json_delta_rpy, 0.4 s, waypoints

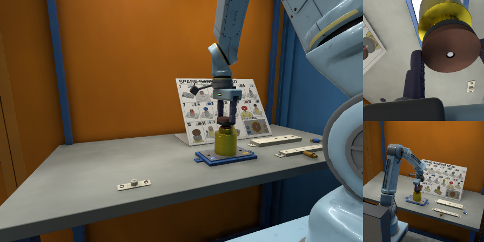R 499 -53 134, 0 0 -100, -100 0 0, 56. Camera -29 265 229, 93 -31 -18, -32 -95 -1

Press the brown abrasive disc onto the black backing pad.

{"arm": {"position": {"x": -0.2, "y": 0.0, "z": 3.1}, "rotation": {"roll": -0.1, "pitch": -0.5, "yaw": 0.0}, "grip": 0.65}}
